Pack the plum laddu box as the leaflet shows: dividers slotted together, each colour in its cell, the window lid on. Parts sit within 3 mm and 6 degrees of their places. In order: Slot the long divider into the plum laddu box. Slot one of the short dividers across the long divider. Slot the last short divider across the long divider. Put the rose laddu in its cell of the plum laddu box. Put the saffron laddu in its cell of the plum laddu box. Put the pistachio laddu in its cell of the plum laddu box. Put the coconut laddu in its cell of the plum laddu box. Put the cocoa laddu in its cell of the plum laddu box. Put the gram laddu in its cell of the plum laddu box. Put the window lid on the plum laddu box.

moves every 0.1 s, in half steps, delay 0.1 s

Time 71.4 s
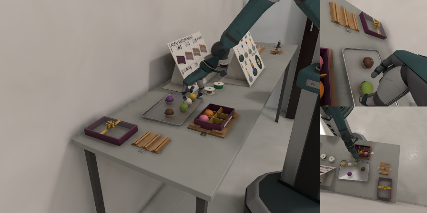C526 R531616507499599515401501486027t515517624i515576625m506543574e620500504

R480532521
R495522507
hold
hold
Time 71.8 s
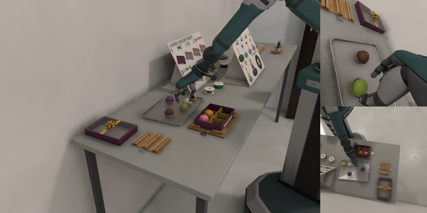C526 R525622513499599516401501487027t515517624i515576625m506543574e614506506

R500500500
R500502500
R500514500500500500500
R502526501
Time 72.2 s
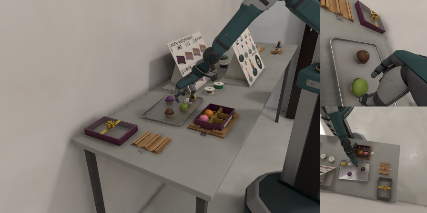C526 R525623513498599516401500487027t515517624i515576625m506543574e614506506

R500532500
R500530500t500505500i500495500
R501520498
R500510500t500505500i500495500
